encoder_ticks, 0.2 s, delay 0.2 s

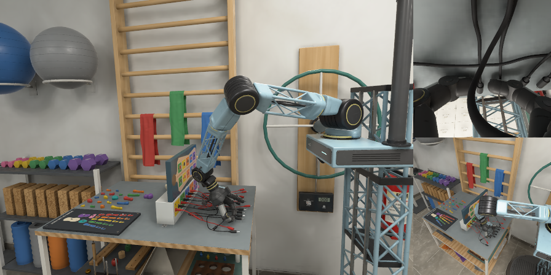R joints -28 75 -38 100 -133 -61 -113, 544 -6 808, -54 3 -84, -22 -97 11, 15, tips 0 -20 158, 30 125 157, 0 18 160, -30 124 157. Torso joints 666. Camera 542 1211 1394, 10 -98 -15, -99 -10 -4
1731,2899,1620,3182,537,1355,761,15,0,-20,158,30,125,157,0,18,160,-30,124,157,666

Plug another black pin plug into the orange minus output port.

1725,2894,1628,3209,547,1376,750,15,0,-21,158,30,124,157,0,19,160,-30,124,157,666
